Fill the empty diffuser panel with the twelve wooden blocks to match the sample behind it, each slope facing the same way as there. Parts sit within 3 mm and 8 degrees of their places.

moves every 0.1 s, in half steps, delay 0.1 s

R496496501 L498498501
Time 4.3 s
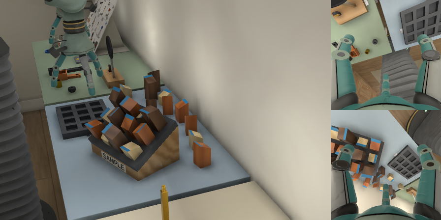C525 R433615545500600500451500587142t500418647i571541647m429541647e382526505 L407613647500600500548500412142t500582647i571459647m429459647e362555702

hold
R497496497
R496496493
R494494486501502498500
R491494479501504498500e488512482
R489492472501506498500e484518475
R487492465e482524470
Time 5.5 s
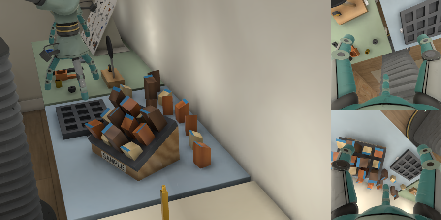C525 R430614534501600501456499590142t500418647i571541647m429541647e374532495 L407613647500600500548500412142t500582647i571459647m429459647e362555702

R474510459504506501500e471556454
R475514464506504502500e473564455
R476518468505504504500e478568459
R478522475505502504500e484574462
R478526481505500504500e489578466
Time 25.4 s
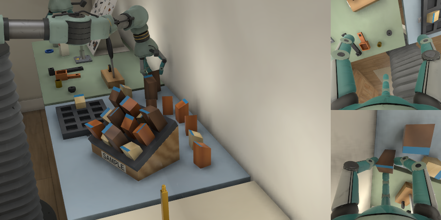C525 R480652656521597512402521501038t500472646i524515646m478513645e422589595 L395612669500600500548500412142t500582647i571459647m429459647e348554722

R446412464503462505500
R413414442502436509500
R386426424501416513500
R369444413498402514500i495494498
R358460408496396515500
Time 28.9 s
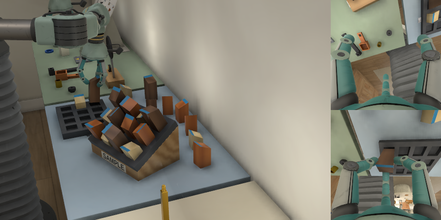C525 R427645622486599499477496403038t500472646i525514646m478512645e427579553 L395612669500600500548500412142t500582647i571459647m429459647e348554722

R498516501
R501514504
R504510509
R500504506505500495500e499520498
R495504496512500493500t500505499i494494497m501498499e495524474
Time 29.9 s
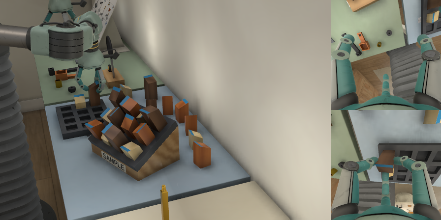C525 R426651619495599513477511403038t500472647i524514646m478512645e424586542 L395612669500600500548500412142t500582647i571459647m429459647e348554722

hold
R498498501
hold
Rt500504499i496495498m501499500
Rt500501500i499498500
R496494499t500499500i501500500m499500500
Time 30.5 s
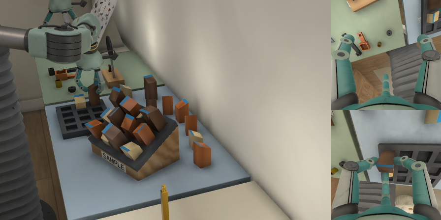C525 R426651619495599514477513404038t500471647i524514646m478512645e424586541 L395612669500600500548500412142t500582647i571459647m429459647e348554722

Rt500498500i502501500m498501500
R498490501t500497500i503502500m497502500
R498472501t500497500i503502500m496502500
R502450501500498500500
R526434495495484496500m497502501
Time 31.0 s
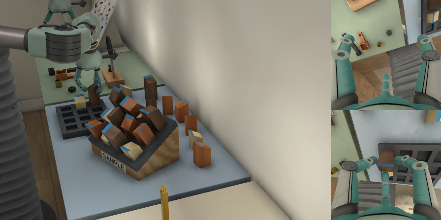C525 R426649619495599514477513404046t500468647i528516647m475513645e424585541 L395612669500600500548500412142t500582647i571459647m429459647e348554722

R560430486491466495500m498502501
R604450478484444491500m498502501
R639474471479426488500
R662494465476414483500m499502500
R671502461476408481500
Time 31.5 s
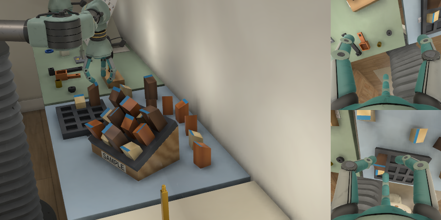C525 R438640617496600507500507400049t500467647i528516647m472515646e425577544 L395612669500600500548500412142t500582647i571459647m429459647e348554722

R674506458479404478500m499501500
R674506458480404474500
R675508456485404471500
R668508456488406470500
R644508462491420473500
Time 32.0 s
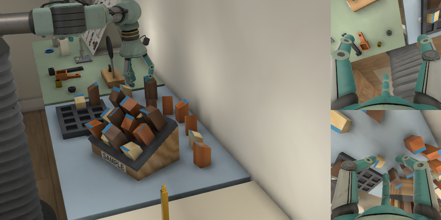C525 R474642609511599496560490421050t500467647i528516647m471517646e427572555 L395612669500600500548500412142t500582647i571459647m429459647e348554722

R613508470494436477500
R569510482496460484500
R536516491499478489500
R511514497
hold
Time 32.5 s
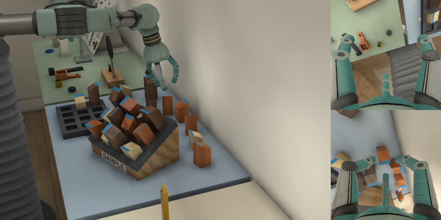C525 R493645604523597499582480446050t500467647i528516647m471517646e427575558 L395612669500600500548500412142t500582647i571459647m429459647e348554722

hold
hold
hold
R498524501
R498552501498498499500
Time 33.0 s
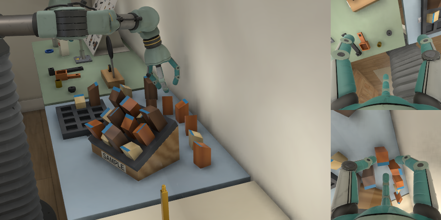C525 R493646604524597499582479446050t500467647i528516647m471517646e427575557 L395612669500600500548500412142t500582647i571459647m429459647e348554722

R498572501
R496572501t500505500i496498500m503498500
R496558501t500506500m504498500
R496540501t500506500i496498500
R496522499t500504500i496498500m504498500
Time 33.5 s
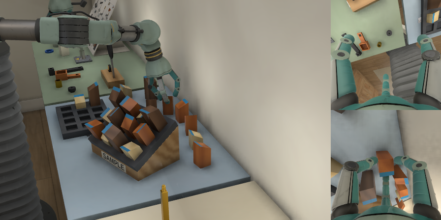C525 R493658604524597499582479447043t500471647i526515647m474515646e427582560 L395612669500600500548500412142t500582647i571459647m429459647e348554722

R496510499t500501500i500499500m504498501
Rt500504498i496496498m503498499
Rt500506498i493495497m504497498
Rt500504498i495496498m501499498
hold
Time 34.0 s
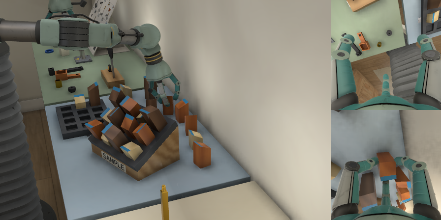C525 R493660604524597499582479447038t500473647i525516647m478513646e427584560 L395612669500600500548500412142t500582647i571459647m429459647e348554722

R496492499i496495499m501500500
R496474499t500504499i495494498m502499500
R494450500500502500500t500505499m503499500
R478422498502508501500i494494498m504499499
R452404495502518501500t500506498
R410408487503532503500t500504498i496495498m501500499
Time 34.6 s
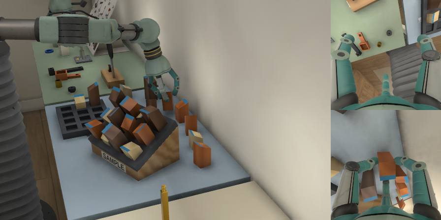C525 R491652604524597499581479445038t500473647i525515647m478513646e427578557 L395612669500600500548500412142t500582647i571459647m429459647e348554722

R373424479505544504500
R343448474507556506500t500504499i495495498m501499499
R329464472509562505500t500505499i494494498m502498499
R321476478509564505500t500506498m503498499
R319480486509566505500t500506498
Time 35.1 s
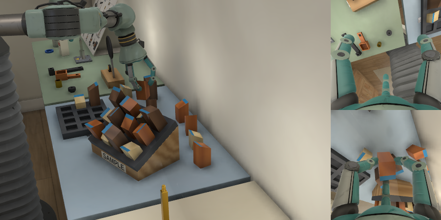C525 R465641599521598496559484421038t500473647i524515646m478513645e424570539 L395612669500600500548500412142t500582647i571459647m429459647e348554722

R318482498511566505500
R319480509512568503500i494494497
R319480522510566501500
R321482530510566501500
R322486541510566501500
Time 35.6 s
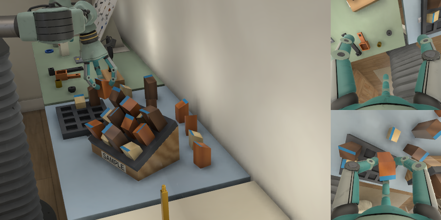C525 R435639600518598495525490404038t500473646i524515646m478513645e422570533 L395612669500600500548500412142t500582647i571459647m429459647e348554722

R327492547510564501500
R339508548509560498500
R357526543509554498500
R396544531506540500500
R432554518
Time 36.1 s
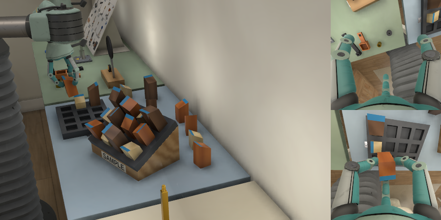C525 R404641608517598494484497401038t500473646i524515646m478513645e426576550 L395612669500600500548500412142t500582647i571459647m429459647e348554722

R466556509502512501500
R484552504
R493542502
R496530501
R498518499
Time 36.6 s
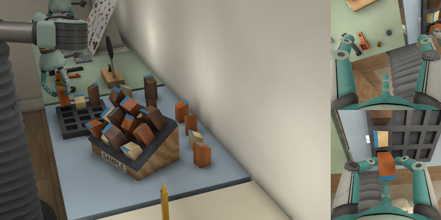C525 R400650609516599494479498402038t500473646i524515646m478513645e427584554 L395612669500600500548500412142t500582647i571459647m429459647e348554722

R498508499
hold
hold
hold
R498500501508496502500
R498502501511492505500t500506498i495493498m502499500
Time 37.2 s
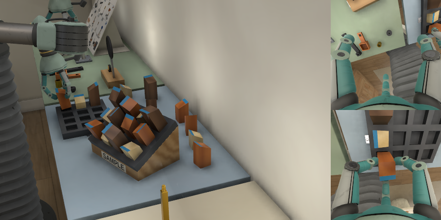C525 R400651609516598494479498402038t500473646i524515646m478513645e427585554 L395612669500600500548500412142t500582647i571459647m429459647e348554722

R498510501513492506500
R496516499
R495514495i495494498m501499500
R492510492500498500500t500504499i496495498m499500500
R495504495495498503500
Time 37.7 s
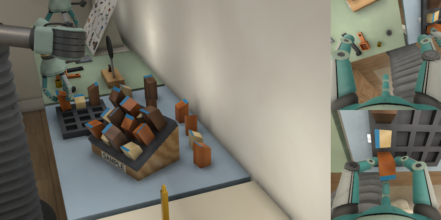C525 R399654609513599500482503402038t500473646i525515646m478513646e425588549 L395612669500600500548500412142t500582647i571459647m429459647e348554722

R499506502488498507500t500505499
R504512514476500512500i497496499m501500500
R509520521467500515500t500504499i498497499
R507518519471500515500t500501500i499499500m501500500
Rt500499500i501500500m499500500
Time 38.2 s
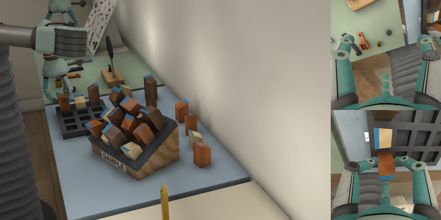C525 R400656610509599491483493402039t500473647i525515646m478513646e426588554 L395612669500600500548500412142t500582647i571459647m429459647e348554722

Rt500498500i502501500m497501500
R498500501t500497500i503502500m496502500
Rt500496500i504502500m495503500
Ri502501500m497502500
Rt500497499m497502500
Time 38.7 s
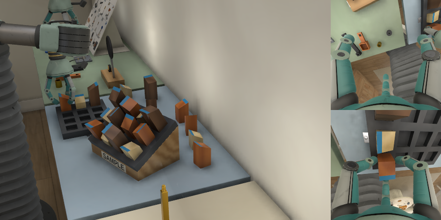C525 R400658611505598483484484403047t500468647i528517647m474515646e427588559 L395612669500600500548500412142t500582647i571459647m429459647e348554722

hold
hold
hold
hold
R498474499
R500448500
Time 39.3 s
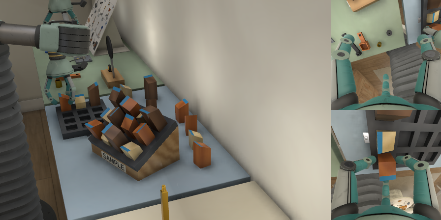C525 R400658611505598483484484403051t500466646i529517647m471517646e427588559 L395612669500600500548500412142t500582647i571459647m429459647e348554722

R511414499500492500500
R528394496502482501500
R568400488506458502500
R609420481509436505500
R644450474510416507500
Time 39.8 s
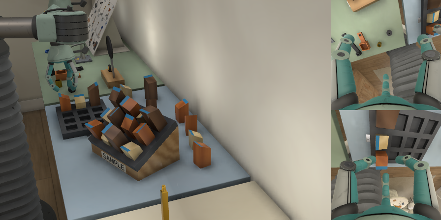C525 R408642610506599486499486401051t500466646i529517647m471517646e427575553 L395612669500600500548500412142t500582647i571459647m429459647e348554722

R664476470510406509500
R671498469512400510500
R673516470511398512500
R670532471509400511500
R661544473507404510500
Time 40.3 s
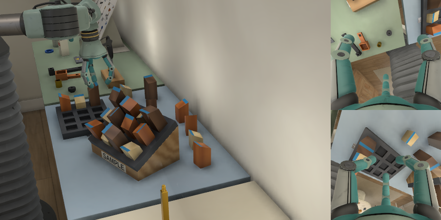C525 R436640606504600496552494415051t500466646i529517647m471517646e424570541 L395612669500600500548500412142t500582647i571459647m429459647e348554722

R629550476506422508500
R592550482503444505500
R553544490502466501500
R522536496
hold
